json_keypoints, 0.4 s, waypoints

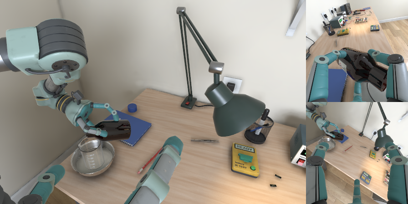R 482 -111 359, 44 79 -44, 84 -53 -11, 142, tips 0 -82 147, 71 41 147, -71 41 147. L 473 244 152, 75 -54 -37, -46 -84 29, 68, tips 0 38 145, 29 -21 145, -46 -23 146. Camera 488 -217 551, 24 79 -56, 96 -29 0
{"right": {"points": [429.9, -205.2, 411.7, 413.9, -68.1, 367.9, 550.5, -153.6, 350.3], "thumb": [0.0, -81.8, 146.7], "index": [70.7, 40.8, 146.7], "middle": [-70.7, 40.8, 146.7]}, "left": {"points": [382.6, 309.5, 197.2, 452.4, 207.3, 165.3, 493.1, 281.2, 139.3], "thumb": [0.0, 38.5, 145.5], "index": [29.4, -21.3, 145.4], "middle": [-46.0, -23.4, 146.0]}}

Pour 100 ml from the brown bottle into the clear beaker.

{"right": {"points": [430.3, -204.7, 411.1, 414.4, -67.6, 367.2, 551.0, -153.2, 349.9]}, "left": {"points": [378.5, 302.3, 201.6, 447.6, 207.2, 157.8, 489.4, 267.1, 154.8], "thumb": [-1.0, 22.4, 140.5], "index": [16.7, -18.6, 141.4], "middle": [-15.8, -2.1, 137.1]}}
